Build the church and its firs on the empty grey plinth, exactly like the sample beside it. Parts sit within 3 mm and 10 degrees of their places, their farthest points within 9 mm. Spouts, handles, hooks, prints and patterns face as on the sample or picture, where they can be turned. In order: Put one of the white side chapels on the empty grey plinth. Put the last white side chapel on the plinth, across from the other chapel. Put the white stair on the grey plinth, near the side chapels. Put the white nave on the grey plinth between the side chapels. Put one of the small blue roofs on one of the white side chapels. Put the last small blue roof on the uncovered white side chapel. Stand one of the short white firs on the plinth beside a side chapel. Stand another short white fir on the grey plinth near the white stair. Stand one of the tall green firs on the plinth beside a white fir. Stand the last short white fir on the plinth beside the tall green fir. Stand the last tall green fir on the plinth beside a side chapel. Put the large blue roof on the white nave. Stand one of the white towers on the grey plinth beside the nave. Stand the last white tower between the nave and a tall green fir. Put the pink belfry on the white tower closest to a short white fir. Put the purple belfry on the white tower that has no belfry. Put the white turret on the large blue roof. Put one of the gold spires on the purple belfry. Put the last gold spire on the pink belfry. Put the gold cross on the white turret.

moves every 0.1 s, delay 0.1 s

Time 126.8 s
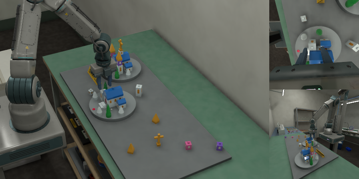C538 R465779623499600501586500552044e400662615

R530489509500482500500
R532494510500482500500
R533498510500481500500
R534500510500481499500
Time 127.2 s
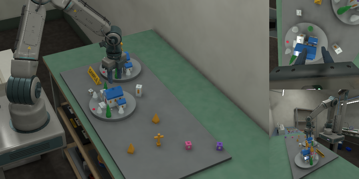C538 R478774627499600501569500573044e406663616

R534502511500481499500
R533504511500481500500
R532506510501482500500
R531509510501482499500e526524514
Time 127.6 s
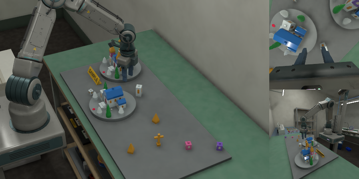C538 R493775633499600500545500589044e417669619

R527514508501483499500e525525515
R522519507500485500500
R513520503500490500500
R504518500
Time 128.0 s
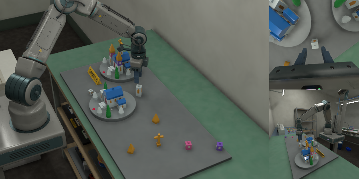C538 R504781637499600500523500597044e428677622

R500510499501499499500
hold
hold
R499500498
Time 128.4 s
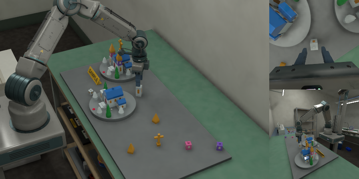C538 R505785637500600501521499598044e430679623

R499501498
R499507498
R499513498
R499520499
R500524499
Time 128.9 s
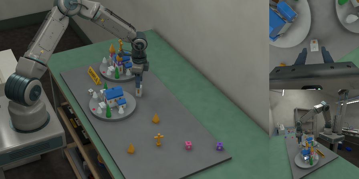C538 R504787637500600501521499598044e431680623

R500521498
R500514498
R499507498
hold
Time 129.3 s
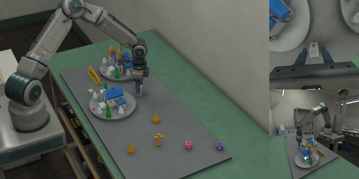C538 R505796637500600501521499598044e434684625

hold
hold
R499500499500500500460
R499500499500500500460
R500500498500500500468
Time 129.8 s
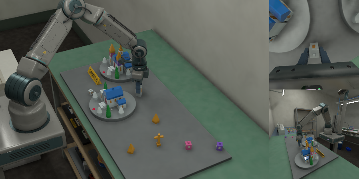C538 R504796637500600501521499598025e434684625

hold
R500495498500501500500
R499486499
R497473497501504500500
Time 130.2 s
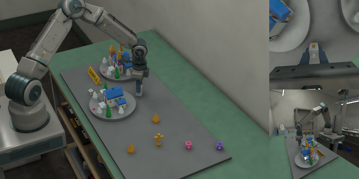C538 R505794637500600500522500598025e434684625

R495461494501508500500e483488500
R491454490500511500500
R486455485500515500500
R481462478500518500500
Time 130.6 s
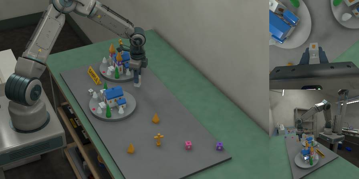C538 R502778634500600501534499594025e427676622

R477472473500518500500
R474481472500518501500
R472488470500519501500
R472494468499519500500e477491496
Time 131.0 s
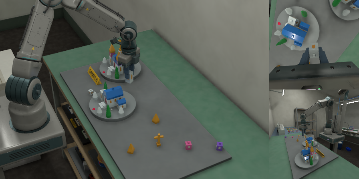C538 R492766623500600501559499581025e416665614

R471498467499519500500e478492497
R470503468500519500500e481493496
R471508468500519500500e484495497
R476515472500517500500e491501503
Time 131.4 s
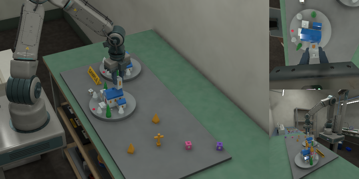C538 R479766610500600501579499561025e407658608

R482523479500514500500
R489532487500510501500
R495538494500505501500
R499536497500502500500
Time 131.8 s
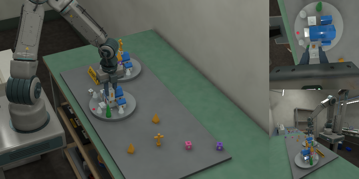C538 R472777603499600501589500545025e407658608

R500527498
R499516498
hold
hold
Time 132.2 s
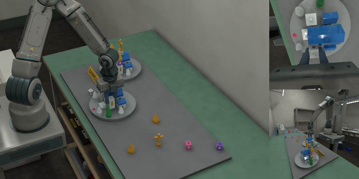C538 R472787603500600501590500544025e415663612

R500500499
hold
hold
R500504499
R500507499
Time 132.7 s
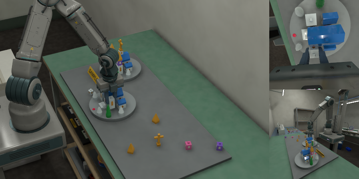C538 R472787603500600501590500544025e415663612

R500508498
R500508498
R500508498
R500508499
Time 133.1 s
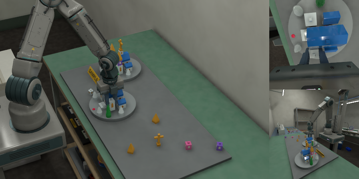C538 R472790603500600501590500544025e417665613

R499508499
R499508498
R500507498
hold
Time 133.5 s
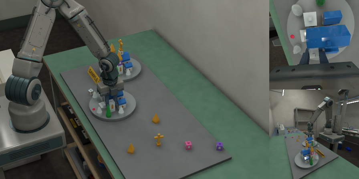C538 R472792603500600501590500544025e418666614

hold
R500504499e497507511
R500502499501500500510e495506510
R499501499501500500509
hold
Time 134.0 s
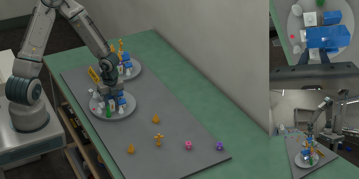C538 R472792603500600501590500544034e418666615

R500500498
hold
hold
hold
R499491498
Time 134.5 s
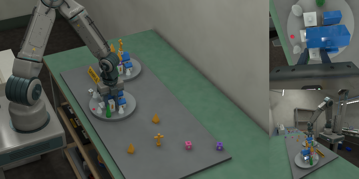C538 R472792603500600501590500544034e418666614

R500481498
R502474496
R507472494500501500500
R518477486500503500500
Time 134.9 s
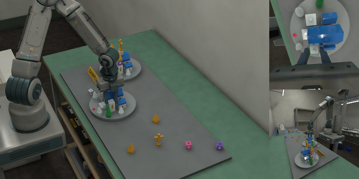C538 R473785603500600501590500544034e413662612

R529485478500504500507
R539494471500504500500
R543500468500504500500
R544502467500504500500e539523509
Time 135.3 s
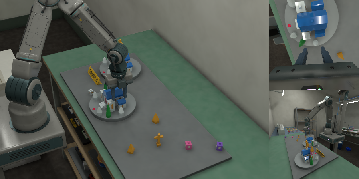C538 R484777595500600501592500540041e419663609

R545503468500504500500
R545504468500505500500
R544505467500505500500
R544504468500504499500
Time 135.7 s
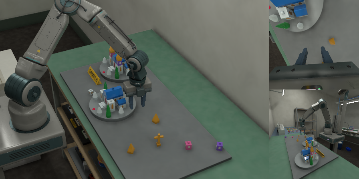C538 R504778582499600501594500533041e437671608

R544504468500504499500
R544504468500505499500e534529492
R544504468500505499500
R544504468500505500500
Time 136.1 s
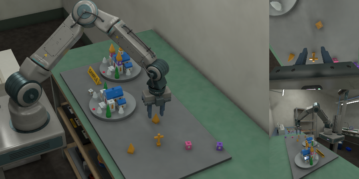C538 R523779568500600501596500527041e454682602

R544504468500505500500
R544507468500504499500
R542510470500504499500
R534516475500504499500
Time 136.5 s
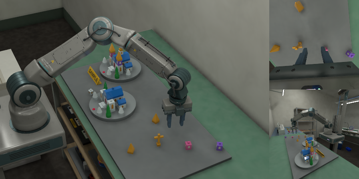C538 R543780555500600501598500520041e469695590

R525521481500503499500
R513521490500502499500
R505518496e504514506
R501511499e501508510
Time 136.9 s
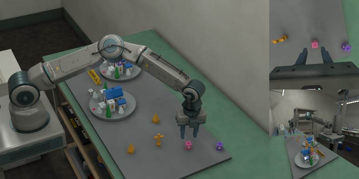C538 R554788547500600501599500515041e477707580

hold
hold
hold
R499507499
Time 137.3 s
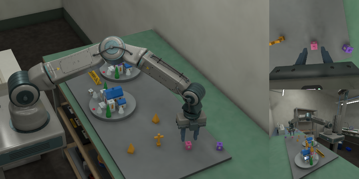C538 R554791547500600500599500515041e478709581

R499514499
R499521499
R500524498
R500520498
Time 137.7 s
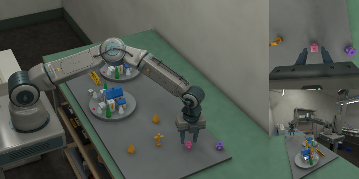C538 R554796547500600500599500515041e479711581

R500514499
R500507499
R499503499
hold
